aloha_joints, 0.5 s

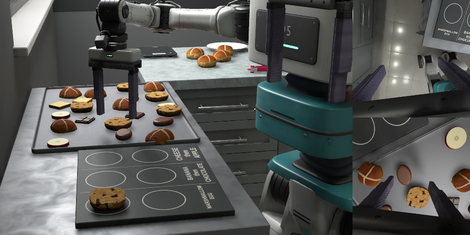R joints 81 71 -72 114 91 -99 5, 402 -340 69, 1 1 -100, 61 -79 0, 84. L joints 134 60 -96 110 123 -112 55, 345 283 272, 0 0 -100, 0 -100 0, 128. Torso joints 365. Base. Camera 891 872 465, -46 -84 -30, -88 48 0
[2.347, 1.046, -1.683, 1.918, 2.151, -1.951, 0.964, 1.00, 1.415, 1.242, -1.262, 1.991, 1.591, -1.722, 0.086, 0.66, 0.365, 0.000, 0.000, 0.000]

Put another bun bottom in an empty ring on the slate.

[2.347, 1.046, -1.683, 1.919, 2.150, -1.951, 0.965, 1.00, 1.359, 1.431, -1.257, 2.007, 1.592, -1.674, 0.005, 0.66, 0.365, 0.000, 0.000, 0.000]
